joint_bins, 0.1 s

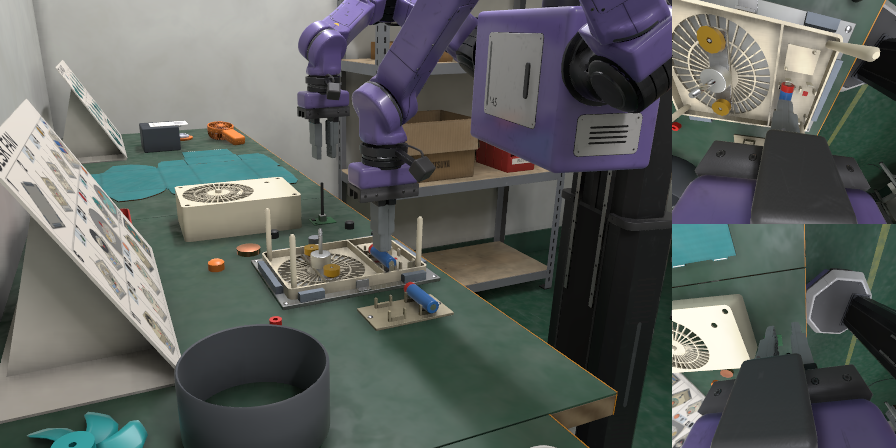R joints 130 51 49 121 82 85 -71, 428 -199 918, 0 0 -100, -97 -26 0, 22. L joints 142 19 25 126 -43 -44 -9, 395 156 850, 0 0 -100, -98 -20 0, 0. Torso joints 694. Base. Camera 606 964 1163, -16 -93 -32, -98 17 -1

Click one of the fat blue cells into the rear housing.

128 128 128 128 128 128 128 60 127 127 127 128 127 130 128 1 128 128 128 128
